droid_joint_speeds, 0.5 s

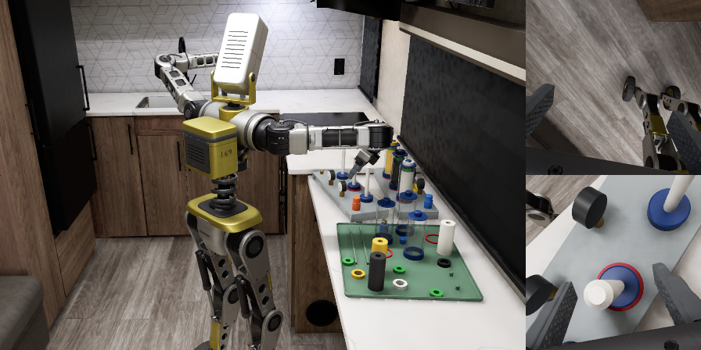R joints 91 44 -105 79 -56 69 -82, 491 -180 108, -14 47 -87, 96 28 0, 74. L joints -7 116 17 106 117 -91 22, 359 395 295, 0 0 -100, 0 -100 0, 110. Torso joints 479. Base. Camera -1020 -1314 862, 62 69 -38, 74 -67 -1

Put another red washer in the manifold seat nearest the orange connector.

[0.24, 0.27, 0.03, 0.28, -0.05, -0.03, 0.55, 0.32, 0.00, 0.00, 0.00, 0.00, 0.00, 0.00, 0.00, 0.00, 0.000, 0.000, 0.000, 0.000]
